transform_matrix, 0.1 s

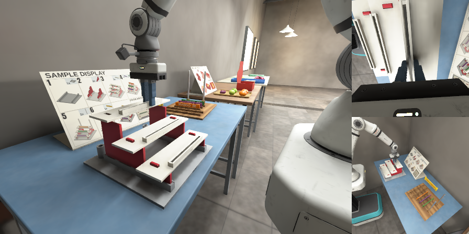R 549 115 977, 0 0 -100, 99 17 0, 15. Base. Camera 144 442 1100, 62 -71 -32, -75 -66 1
matrix: -0.171 0.985 -0.003 0.549 0.985 0.172 0.004 0.115 0.004 -0.002 -1.000 0.977; gripper: 0.015
base: 0.000 0.000 0.000

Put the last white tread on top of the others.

matrix: -0.171 0.985 0.000 0.548 0.985 0.171 0.006 0.115 0.006 0.001 -1.000 0.971; gripper: 0.000
